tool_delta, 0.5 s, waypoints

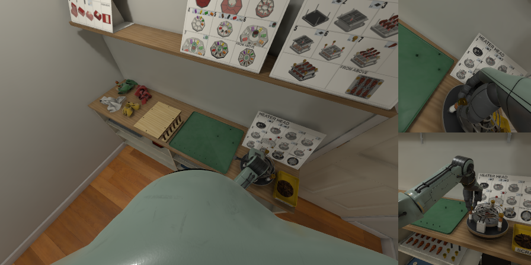R 308 797 320, 0 100 0, 56 0 83, 15, tips 19 37 148, 31 71 150, 8 72 150, -13 49 72. Base. Camera 1807, 0 83 56, 100 0 0

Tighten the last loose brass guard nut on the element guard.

R500500500500500571486t501512497i498493498m500493497r500501497 B500500500
